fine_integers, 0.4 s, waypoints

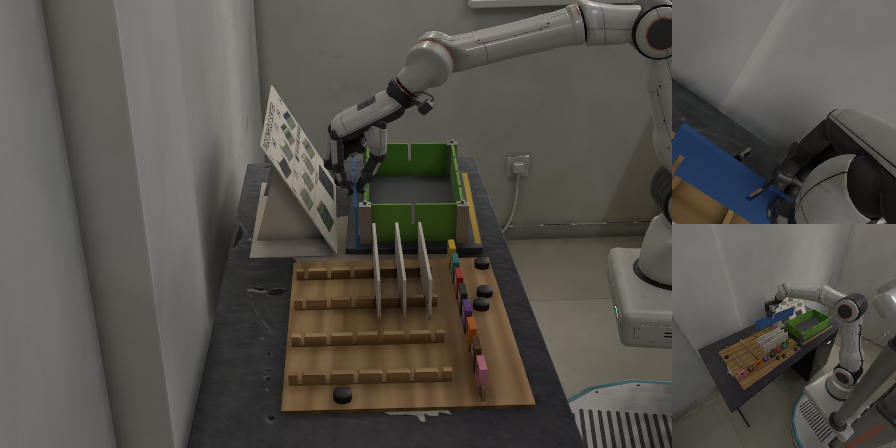R 717 115 218, 8 -2 -100, 99 13 8, 0, tips 21 55 176, 33 76 178, 9 77 178, -15 61 79, -31 59 72. Base. Camera 462 1778 941, 16 -89 -43, -99 -16 -3
71726,11503,21830,20201,23099,615,0,2084,5516,17567,3306,7598,17761,934,7694,17768,-1454,6108,7929,-3117,5941,7232,0,0,0

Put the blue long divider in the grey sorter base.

69460,-3313,22326,20343,22662,270,0,2411,8003,16572,3115,6330,17271,798,6407,17079,-1486,6153,7853,-3028,5855,7260,-6,-1,-1
